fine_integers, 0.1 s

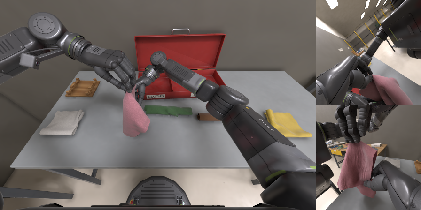R 377 92 1020, -72 1 -69, -19 96 21, 0, tips 15 40 126, 16 53 126, 7 44 69, -10 40 61, -21 40 55. L 349 95 1156, -13 -45 -88, 25 85 -47, 0, tips 15 -44 122, 21 -56 125, 4 -55 124, -12 -52 122, -28 -53 109. Base. Head 0 49. Camera 85 2 1396, 64 0 -77, 0 -100 0
37748,9206,102022,3235,-23158,-1500,0,1471,3997,12574,1629,5314,12608,657,4383,6936,-961,3986,6095,-2069,3992,5501,34909,9549,115579,-4249,-29553,7328,0,1546,-4395,12160,2121,-5589,12499,430,-5484,12404,-1207,-5168,12170,-2794,-5315,10932,0,0,0,2,8490

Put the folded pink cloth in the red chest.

37874,9212,102101,3241,-23234,-1478,48,1776,6626,11532,2152,2798,11423,657,4383,6636,-961,3986,5795,-2069,3992,5301,34832,9566,115572,-4251,-29554,7328,0,1668,-5409,11717,1991,-4666,12168,447,-5177,12280,-1207,-5068,12170,-2784,-5287,10930,-1,4,1,4,8486
